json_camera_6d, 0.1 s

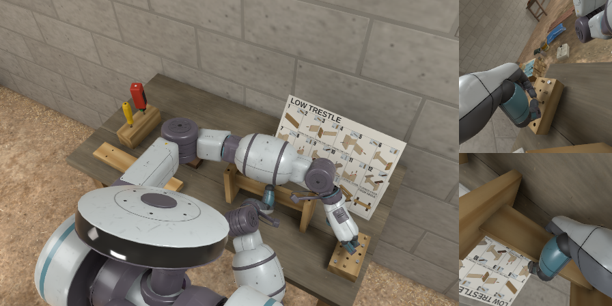R 162 96 1375, 43 -80 43, 11 52 85, 25, tips 22 29 150, 30 81 151, 7 66 151. L 361 279 1244, 31 59 75, -39 -64 67, 0, tips 24 -46 133, 27 -70 135, 9 -54 85. Base. Camera 1222, -4 -64 -77
{"right": {"position": [0.162, 0.096, 1.375], "rotation": [0.895, 0.318, -0.312, 0.113, 0.517, 0.849], "gripper": 0.025, "thumb": [0.022, 0.029, 0.150], "index": [0.030, 0.081, 0.151], "middle": [0.007, 0.066, 0.151]}, "left": {"position": [0.361, 0.279, 1.244], "rotation": [-0.867, 0.497, -0.027, -0.387, -0.639, 0.665], "gripper": 0.000, "thumb": [0.024, -0.046, 0.133], "index": [0.027, -0.070, 0.135], "middle": [0.009, -0.054, 0.085]}, "base": [0.000, 0.000, 0.000]}

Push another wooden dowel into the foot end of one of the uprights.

{"right": {"position": [0.162, 0.096, 1.374], "rotation": [0.896, 0.312, -0.318, 0.120, 0.518, 0.847], "gripper": 0.010, "thumb": [0.025, 0.072, 0.135], "index": [0.029, 0.065, 0.148], "middle": [0.007, 0.058, 0.148]}, "left": {"position": [0.354, 0.256, 1.226], "rotation": [-0.847, 0.530, -0.054, -0.431, -0.622, 0.654], "gripper": 0.000, "thumb": [0.025, -0.048, 0.132], "index": [0.027, -0.069, 0.135], "middle": [0.009, -0.054, 0.085]}, "base": [0.000, 0.000, 0.000]}
